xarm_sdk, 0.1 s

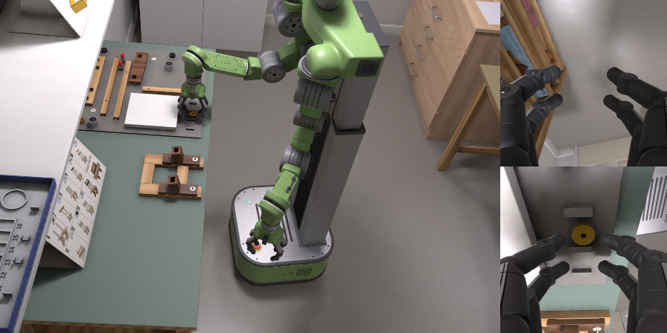R 425 -150 42, 2 14 -99, -99 15 0, 36, tips 19 -26 146, 18 26 146, -18 25 146, -18 -26 146. L 241 502 39, -1 0 -100, -88 47 1, 50, tips 18 33 146, 18 -33 147, -18 -33 147, -18 33 147. Base. Camera 586 1429 1579, -17 -63 -76, -98 15 10
right.set_servo_cartesian([425.1, -149.7, 42.1, 179.9, 8.2, -98.9])
right.set_gripper_position(241)
right.move_thumb(18.6, -25.9, 146.4)
right.move_index(18.4, 25.8, 146.2)
right.move_middle(-18.4, 25.3, 146.1)
right.move_ring(-18.4, -25.8, 146.2)
left.set_servo_cartesian([240.9, 502.0, 39.2, 179.6, -0.2, -117.9])
left.set_gripper_position(338)
left.move_thumb(18.5, 33.0, 146.5)
left.move_index(18.4, -33.2, 147.0)
left.move_middle(-18.4, -33.3, 146.8)
left.move_ring(-18.4, 33.2, 146.9)
base.move(0.0, 0.0, 0.0)

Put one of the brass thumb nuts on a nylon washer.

right.set_servo_cartesian([424.8, -149.8, 26.5, 179.9, 8.1, -98.4])
right.set_gripper_position(243)
right.move_thumb(18.6, -26.2, 146.4)
right.move_index(18.4, 26.3, 146.1)
right.move_middle(-18.4, 25.8, 146.2)
right.move_ring(-18.4, -26.4, 146.1)
left.set_gripper_position(339)
left.move_thumb(18.5, 33.8, 146.5)
left.move_index(18.4, -33.8, 147.0)
left.move_middle(-18.4, -33.9, 146.8)
left.move_ring(-18.4, 33.6, 146.9)
base.move(-0.2, 0.1, 0.0)
